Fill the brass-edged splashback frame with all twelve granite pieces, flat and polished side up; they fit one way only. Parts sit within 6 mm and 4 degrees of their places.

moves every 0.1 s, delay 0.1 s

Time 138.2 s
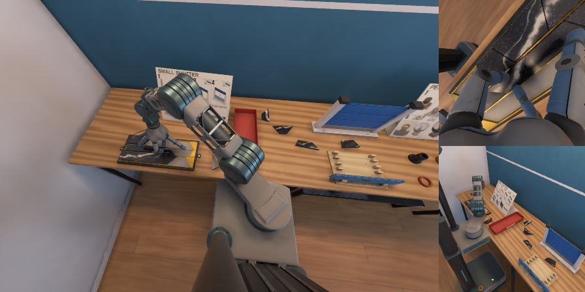C563 R419678341497597475509526596015t500481658i623500639m500515653r377500639e470573328 E506563

Rt500506499m500504504
R499504498t500506499m500503504
Rt500505500
R500500500500500500500t500504500m500503504
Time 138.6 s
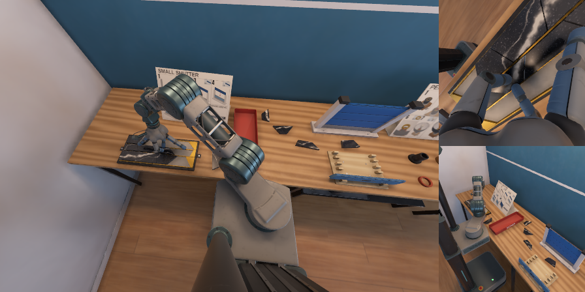C563 R418678341497597474509526596004t500488657i624500638m500511653r376500639e470573328 E506563

Rt500504500m500503504
Rt500505500m500502503
Rm500500503
Rm500500502
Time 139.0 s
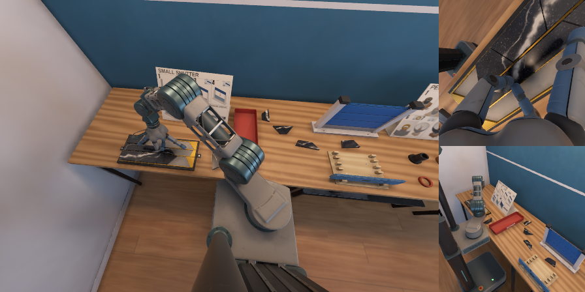C563 R419678342497597475509525596000t500493658i624500638m500510655r376500639e470573328 E506563

R500501499t500495500m500502503
R500500499m500503502
R500494499t500495499m500505502
R500484499m500506502
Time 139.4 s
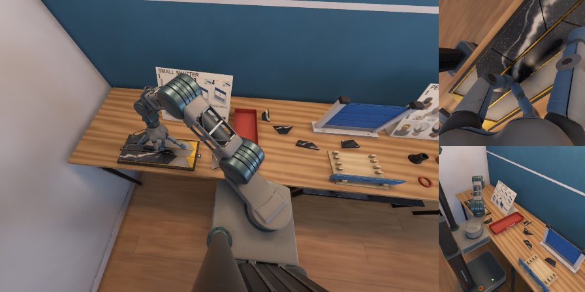C563 R419677341497597474509526596004t500488657i624500638m500511657r376500639e470572328 E506563

R504474500501500500500t500496500m500506501
R512468502502500500500m500503500
R524467504504501501500t500495500m500504499
R538470507507501501500t500496500
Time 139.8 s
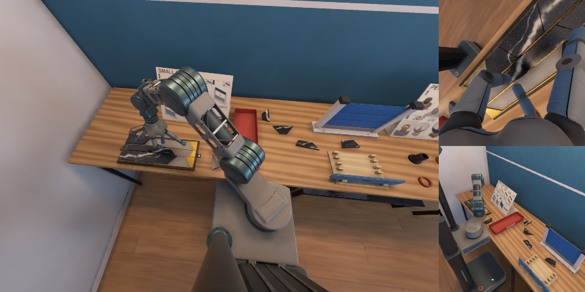C563 R424664342496597478509522597014t500484657i624500638m500517658r376500639e478562325 E506563

R550478510511502502500t500494500m500506499
R559487513515502502500m500504500
R564494515519502503500t500494500m500506500
R566498517522502503500t500496500
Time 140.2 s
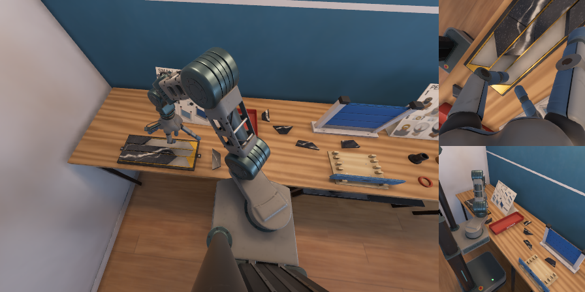C563 R447658348491600499512502599026t500477657i624500638m500522657r376500639e498547315 E506563

R567500519523502503500t500495500m500506500
R567501519524502503500
R559501516520502503500t500495500m500506500e547493489
R544500511514501502500t500496500e543499502
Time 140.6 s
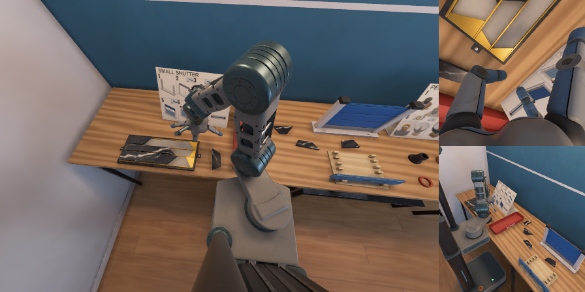C563 R474658357486594532515471594038t500472657i624500638m500528657r376500639e519541307 E506563

R534500508509501501500e535501506
R529501506507501501500e529502504
R530501505507501502500t500497500m500503500e528502500
R544501506507501502500t500497500m500503500e536503496
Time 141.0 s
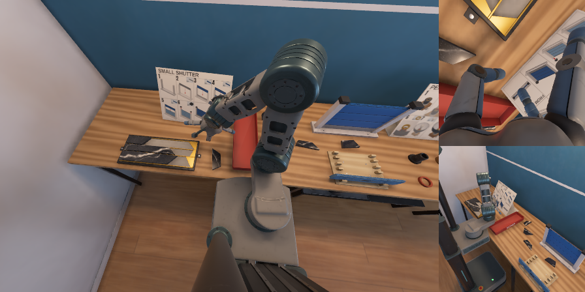C563 R488658360484589543518459590044t500468657i624500638m500532657r376500639e533542308 E506563

R558500507507501502500t500496500m500504500e547504491
R566500506506501502500e551501486
R567500504503501501500e550501481
R566500504e548501479
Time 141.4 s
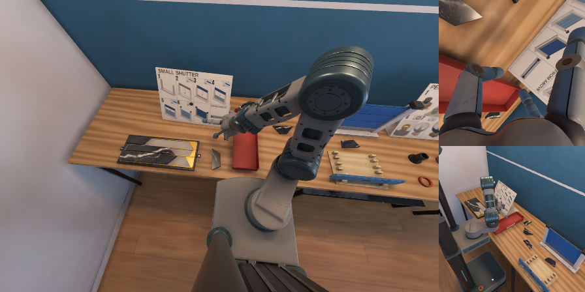C563 R514658363483585551520452586052t500465657i624500638m500535657r376500639e553543302 E506563

R568500503499502501500e545502477
R568500501498502501500e541502476
R567499500497502500500e537503474
R568499498494502499500e533504477
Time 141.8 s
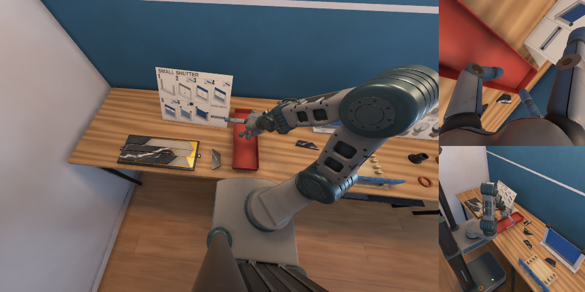C563 R543658364484586549522454586052t500464657i624500638m500536657r376500639e571544292 E506563

R569500494491501498500e529501484
R568500492489501497500e525501490
R567500490487501496500
R567500487485502495500
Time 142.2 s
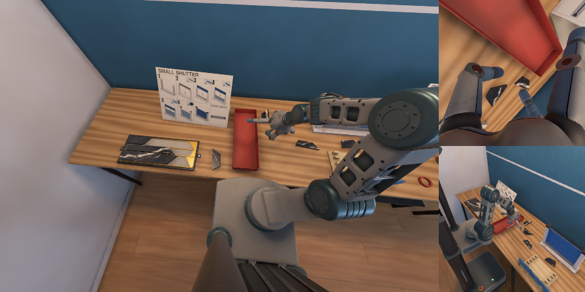C563 R572658360488593536521467592052t500464657i624500638m500536657r376500639e582545287 E506563

R567501487484502495500
R567504487483502495500
R567508488484502494500
R564516490487501495500
